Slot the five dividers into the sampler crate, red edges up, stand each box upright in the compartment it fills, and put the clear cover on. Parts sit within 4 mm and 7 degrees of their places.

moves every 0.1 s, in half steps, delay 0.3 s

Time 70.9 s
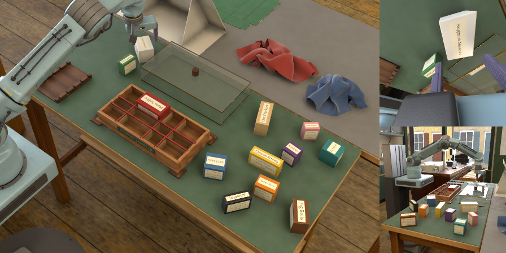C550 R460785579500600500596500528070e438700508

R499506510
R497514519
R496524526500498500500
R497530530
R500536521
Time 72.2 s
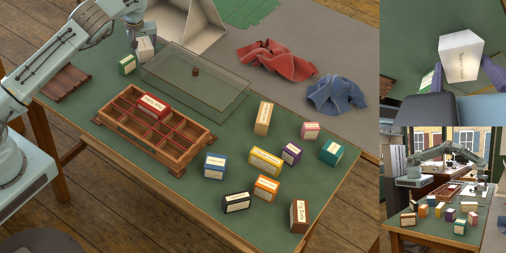C550 R460796585500600500596500529056e438711514

R500500500500500500490
hold
hold
hold
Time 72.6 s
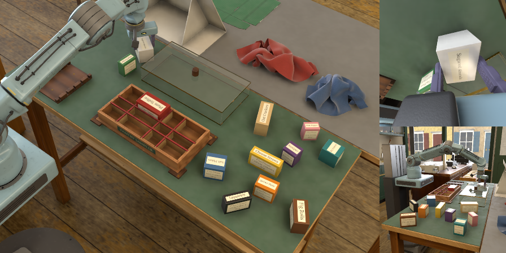C550 R461796585500600500596500529055e438711514

hold
R500482500
R500462500
R500430500
R501410496
R510412477500496500500e501446466
R523434451500490500500
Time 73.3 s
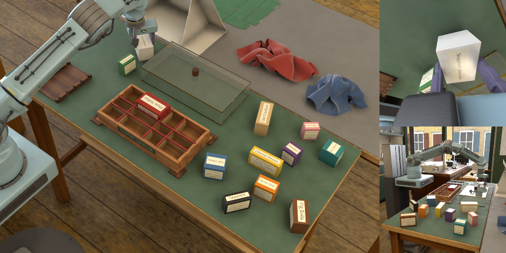C550 R461788585500600500596500529055e437707513

R535462424500486500500
R540482407500484500500
R544496400500484500500
R546500397500482500500
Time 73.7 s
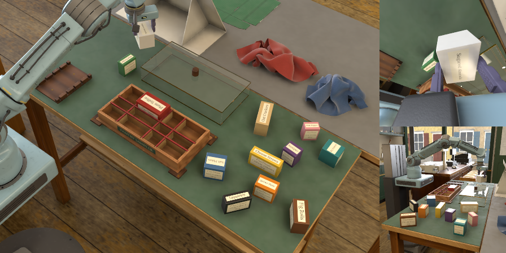C550 R465773576500600500594500535055e439695503

R542502398500482500500
R544502397500482500500e524476419
R545500398500484500500e522482421
R545500398500484500500e518484422
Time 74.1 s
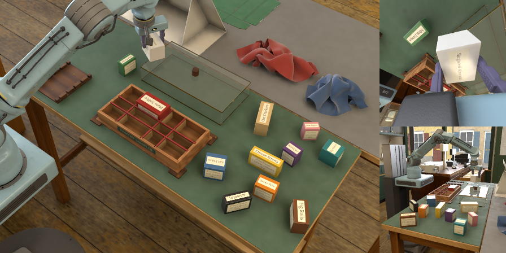C550 R474773556500600500589500546055e445686486

R544500397500482500500e514484424
R544502397500482500500e513488426
R545502398500482500500e511492427
R544502400499484499500e509494430
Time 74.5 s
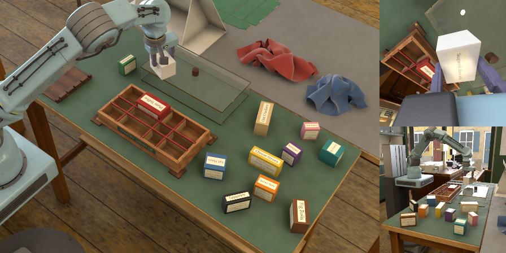C550 R485773531500600500581500558055e449683469

R544502400499484499500
R544502400500482500500
R544500400500482500500
R541502403500484500500
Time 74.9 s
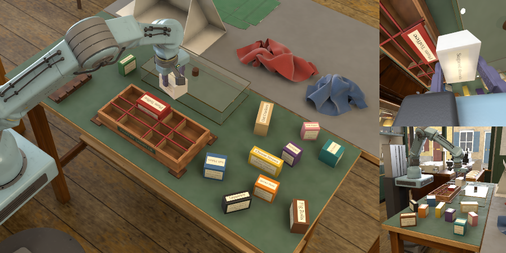C550 R493774512500600500574500567055e451681453

R538506416500486500500
R530510433500490500500
R519514461500494500500
R507516483500496500500
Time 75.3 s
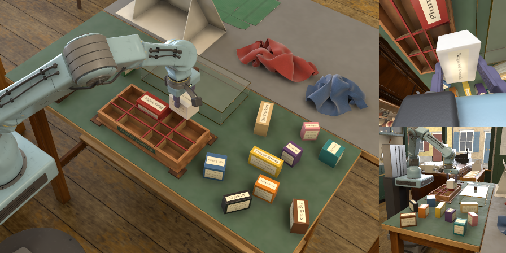C550 R502774490500600500565500576055e452682440

R502512494
hold
hold
hold
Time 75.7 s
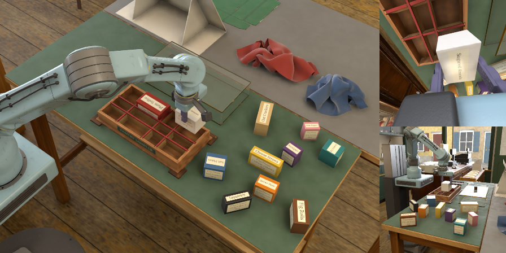C550 R506778483500600500561500579055e453684436

hold
R500510500
R500520500
R500528500499502501500
R500528500
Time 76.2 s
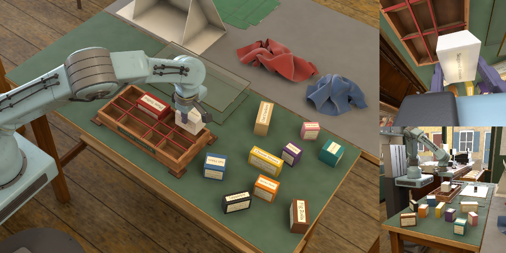C550 R506778482500600500561500579055e453684436

R499530501
R499530501e513518498
R500534500e514522496
R501538499
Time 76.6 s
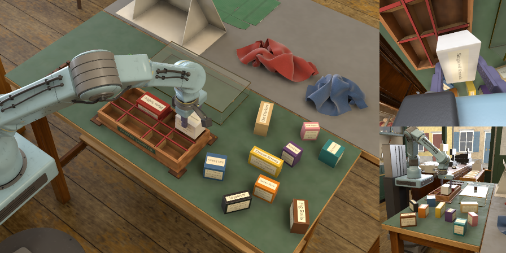C550 R506784482499600500562501579055e456688437

R500532500
R500522500
R500510500
R500502500
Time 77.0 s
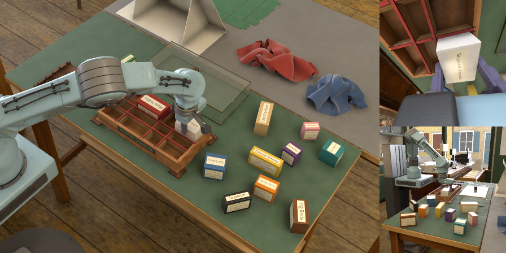C550 R506792483499600500562501579055e459692437

hold
hold
hold
R500502500500500500510
R500502500500500500508
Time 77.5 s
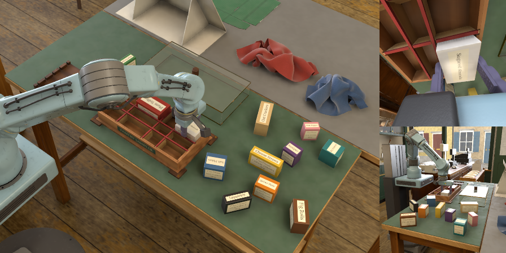C550 R506793482500600500562500579055e459693437

hold
hold
hold
hold
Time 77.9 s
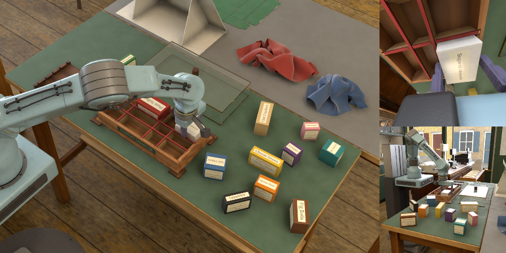C550 R506794482500600500562500579063e459693437

R499484499
R497466497
R499446499
R500440500
R500448500
R500466500
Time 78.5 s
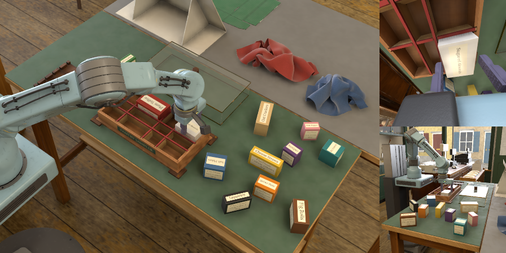C550 R506785482500600500562500579063e456689437

R500486500
hold
hold
hold
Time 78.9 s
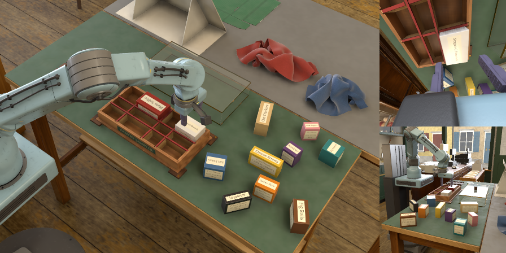C550 R505779482500600500562500579063e453685436

hold
B500496500
B500490500
B500482500
B499475500
B499468500
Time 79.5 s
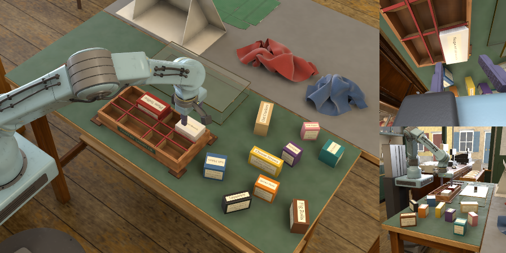C550 R508779481500600500562500579063e455685435

B500462500
B500457500
B499451499
B499446499
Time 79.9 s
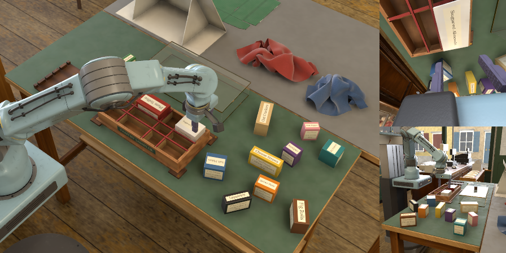C550 R519779472500600500562500579063e465685427

B499442500
B499438500
B500434500
B499432499
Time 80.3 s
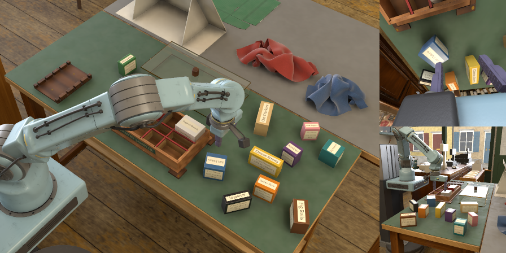C550 R538779457500600500562500579063e484685413

B499432499
B499430500
B499430500
B500432500
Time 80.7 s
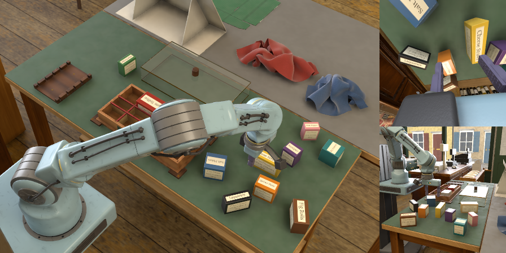C550 R562779438500600500562500578063e507685395

B499433500
B499435500
B500439499
B499442499
